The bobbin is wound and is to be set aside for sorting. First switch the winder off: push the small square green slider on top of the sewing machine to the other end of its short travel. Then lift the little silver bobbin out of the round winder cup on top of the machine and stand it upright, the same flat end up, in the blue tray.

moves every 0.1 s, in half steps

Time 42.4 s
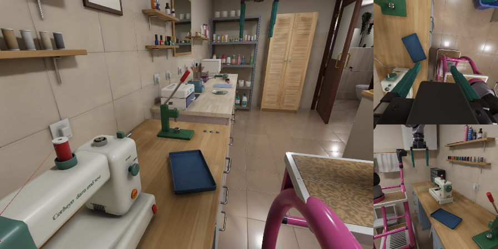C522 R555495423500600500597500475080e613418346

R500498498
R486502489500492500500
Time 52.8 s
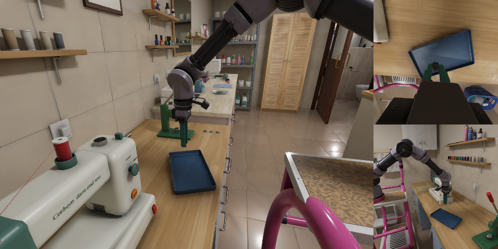C522 R496592417500600499525500597018e564464389

R533588533
R524582523
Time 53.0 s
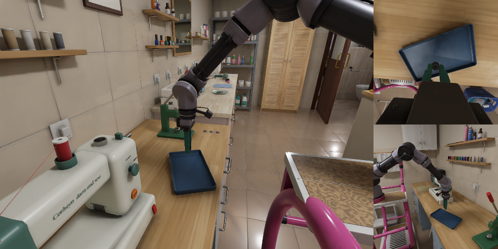C522 R499602420501600499525500597018e564470393

R515572515
R509552508
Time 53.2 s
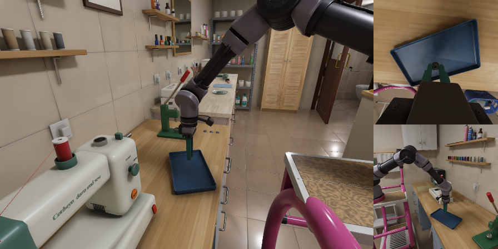C522 R500610422501600499525500597018e562475395

R506532503
R502512500
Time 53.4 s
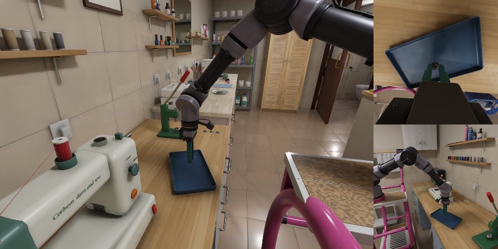C522 R500613422500600500525500597018e562478396

R500502498
R500498498
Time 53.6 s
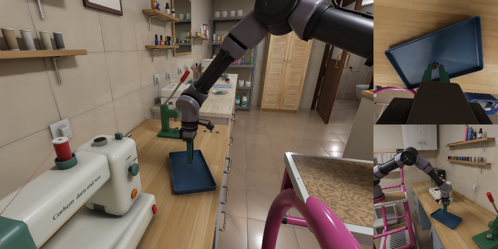C522 R500613422500600500525500597018e561478396

hold
R500500498
R500518498
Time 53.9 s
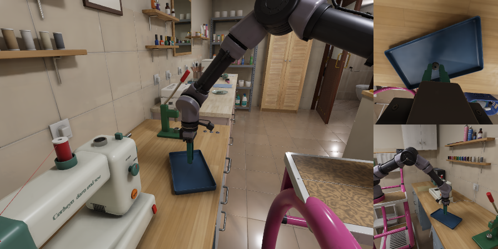C522 R500613422500600500525500597018e561478396

R502536498
R502540498
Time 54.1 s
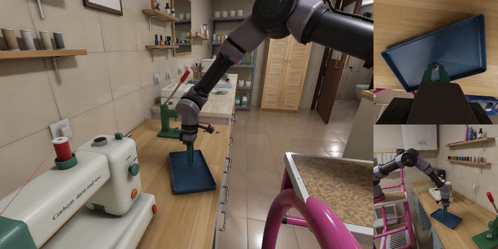C522 R500618422500600500525500597018e560481397

R500530498
R500518498
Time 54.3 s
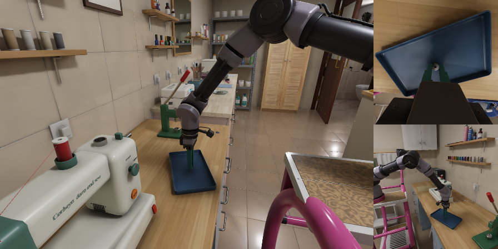C522 R500621422500600500525500597018e559484398

R500510498
hold
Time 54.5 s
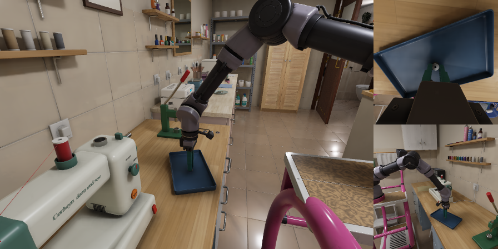C522 R500623422500600500525500597018e559485398

hold
hold
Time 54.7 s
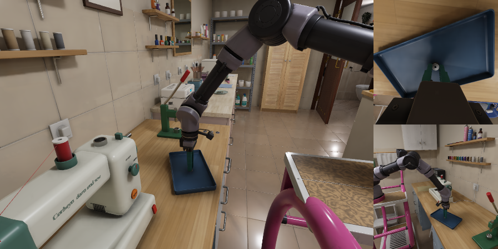C522 R500623422500600500525500597018e559485398

hold
R500498498500500500514
hold
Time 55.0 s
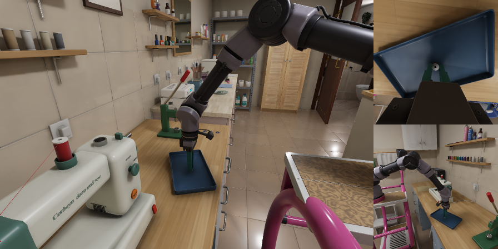C522 R500623422500600500525500597018e559486398

hold
hold
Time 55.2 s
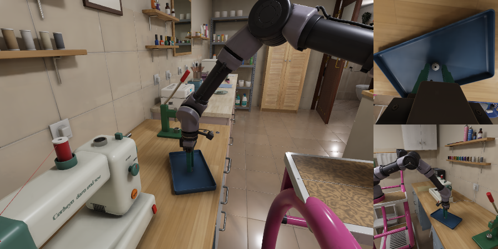C522 R500623422500600500525500597032e559486398

R502494498500500500524
R502476498
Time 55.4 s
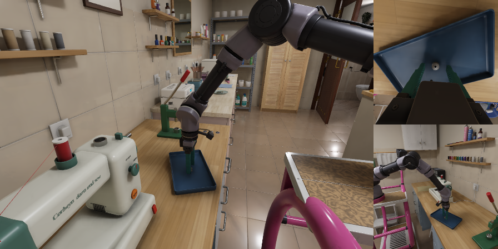C522 R500622422500600500525500597056e559485398

R500454498502500500524
R500428498
